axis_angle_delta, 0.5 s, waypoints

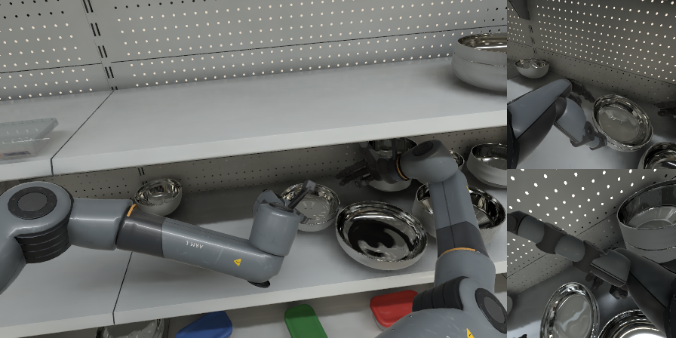R 645 -464 96, 14 87 -47, 87 -34 -36, 39, tips 124 0 31, 25 61 125, 6 51 121, -13 34 64. L 552 -302 93, 44 -56 -70, -81 -59 -3, 45, tips 17 -4 124, 27 -88 125, 6 -44 75, -13 -40 67. Camera 1 -197 571, 84 -5 -54, -10 -99 -7

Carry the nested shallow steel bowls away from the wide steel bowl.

right position: 0.5 0.4 -4.2; rotation: -0.61 0.78 0.13 12.8; gripper: 4.0; thumb: 0.0 0.0 0.0; index: 0.0 0.1 0.0; middle: 0.0 0.0 0.0; ring: 0.0 0.0 0.0
left position: 1.4 1.4 -4.5; rotation: -0.84 0.54 -0.04 6.7; gripper: 4.5; thumb: 0.0 0.1 0.0; index: 0.0 0.0 0.0; middle: 0.0 0.0 0.0; ring: 0.0 0.0 0.0
